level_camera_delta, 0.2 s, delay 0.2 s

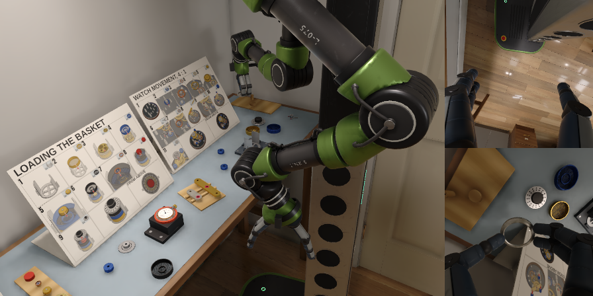R 39 687 1501, 4 99 -9, 20 -10 -97, 41, tips 0 -29 129, 12 29 131, -12 28 131. L 91 735 698, -2 100 2, 94 2 -35, 126, tips 0 75 145, 12 -74 147, -12 -74 147. Base. Camera 1649, -4 53 85, 100 7 0

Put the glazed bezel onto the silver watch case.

R461495352486474489485t500517492i500487494m500487496 L500500500500500500500 B500500500
